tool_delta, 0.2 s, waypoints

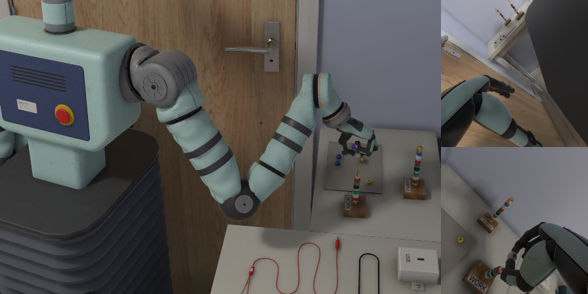R 275 961 1323, 0 100 1, 98 0 -19, 4, tips 15 27 90, 16 49 91, 6 37 56. L -328 1021 1592, 0 100 0, -100 0 0, 81, tips 13 10 103, 18 -89 104, 3 -90 105. Base. Camera 1102, -2 57 82, 100 4 0

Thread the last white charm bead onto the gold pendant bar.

R482504502500499500497t500502499i500497499m500500500 L500500500500500500500t500500500 B500500500
